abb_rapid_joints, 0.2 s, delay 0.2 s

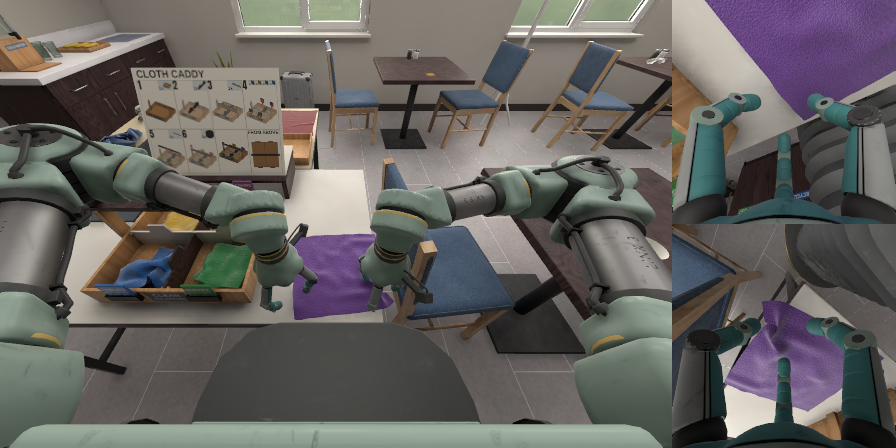R joints 87 30 -95 133 -129 105 154, 340 -97 51, 0 0 -100, -11 99 0, 60, tips 0 -38 147, 33 19 147, -33 19 147. L joints 97 32 -107 135 -122 88 -12, 339 108 51, 0 -3 -100, 2 -100 3, 60, tips 0 38 147, 33 -19 147, -33 -19 147. Torso joints 352. Base. Head 0 48. Camera 105 0 535, 67 0 -75, 0 -100 0
T_ROB_R: MoveAbsJ [87.4,30.0,-95.5,133.1,-129.4,104.8,154.2], vmax, fine, tool0;
T_ROB_R: g_MoveTo 60.2;
T_ROB_R: Set_thumb [0.0,-38.3,146.8];
T_ROB_R: Set_index [32.8,18.9,147.1];
T_ROB_R: Set_middle [-33.0,19.0,146.9];
T_ROB_L: MoveAbsJ [97.2,31.9,-107.4,134.9,-121.9,88.3,-11.8], vmax, fine, tool0;
T_ROB_L: g_MoveTo 60.5;
T_ROB_L: Set_thumb [0.0,38.5,147.0];
T_ROB_L: Set_index [32.9,-19.1,146.6];
T_ROB_L: Set_middle [-33.2,-18.8,146.8];
Set_torso [352.5];
Set_base [0.0,0.0,0.0];
Set_head [0.0,48.0];

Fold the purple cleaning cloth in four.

T_ROB_R: MoveAbsJ [91.1,29.7,-96.0,133.6,-125.5,103.1,140.4], vmax, fine, tool0;
T_ROB_R: g_MoveTo 68.7;
T_ROB_R: Set_thumb [0.0,-42.6,146.8];
T_ROB_R: Set_index [36.9,21.6,147.1];
T_ROB_R: Set_middle [-37.0,21.7,146.9];
T_ROB_L: MoveAbsJ [97.4,31.1,-103.6,135.1,-121.0,92.8,2.5], vmax, fine, tool0;
T_ROB_L: g_MoveTo 68.9;
T_ROB_L: Set_thumb [0.0,42.6,147.0];
T_ROB_L: Set_index [37.0,-21.8,146.6];
T_ROB_L: Set_middle [-37.3,-21.6,146.8];
Set_base [0.0,0.2,0.0];
